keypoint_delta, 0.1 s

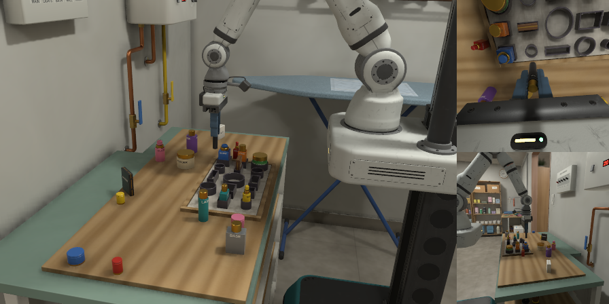R -29 393 1160, 0 100 0, -21 0 -98, 14. Base. Camera 544, 1 37 93, 100 -2 0

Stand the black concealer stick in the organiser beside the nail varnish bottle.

R492505442498501495500500504 B500500500
